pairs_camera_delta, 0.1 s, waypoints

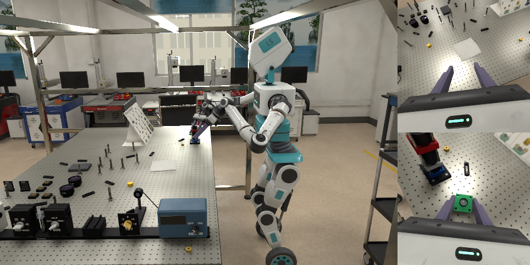R -44 3 2419, -41 88 -23, -74 -18 64, 53. L -8 14 1687, -63 67 39, 26 -29 92, 65. Base. Camera 741, -2 -96 -29

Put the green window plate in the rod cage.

R: position x=-2 y=-55 z=-30 rotation rx=+0.0 ry=-0.1 rz=+0.0 grip=-10 | L: position x=+0 y=+0 z=+0 rotation rx=-0.1 ry=+0.0 rz=+0.0 | base forward=-1 left=+0 turn_left=+0.0
